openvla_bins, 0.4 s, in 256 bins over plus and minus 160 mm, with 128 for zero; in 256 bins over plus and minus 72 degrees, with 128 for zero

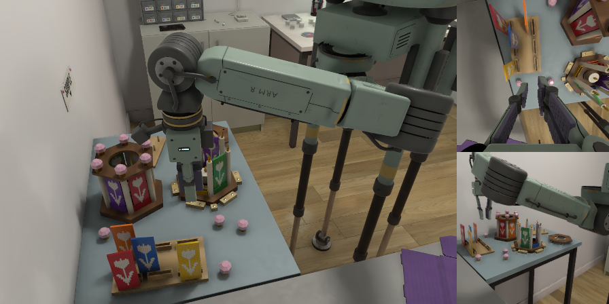R -70 67 635, 2 80 60, -8 -59 80, 18. Base. Camera 617, -1 -81 -59

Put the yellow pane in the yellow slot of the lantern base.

125 169 103 128 123 124 38 128 128 128
